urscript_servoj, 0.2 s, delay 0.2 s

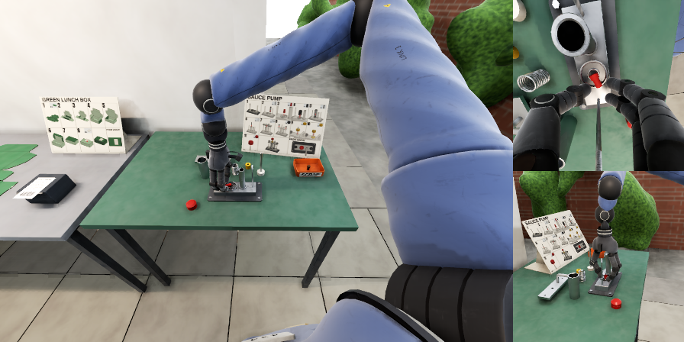R joints 115 28 -121 115 -64 13 29, 682 -98 63, 0 0 -100, -83 56 0, 24, tips 0 -24 177, 15 22 178, -15 23 178. Torso joints 607. Camera 135 -34 610, 69 -26 -67, -36 -93 0
servoj([2.0133, 0.4804, -2.1088, 2.0091, -1.1227, 0.2183, 0.5012])
rq_move(214)
set_thumb([0.000, -0.024, 0.177])
set_index([0.015, 0.022, 0.178])
set_middle([-0.015, 0.023, 0.178])
set_torso([0.607])

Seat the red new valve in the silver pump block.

servoj([2.0079, 0.4834, -2.1104, 2.0090, -1.1211, 0.2137, 0.4981])
set_index([0.015, 0.023, 0.178])
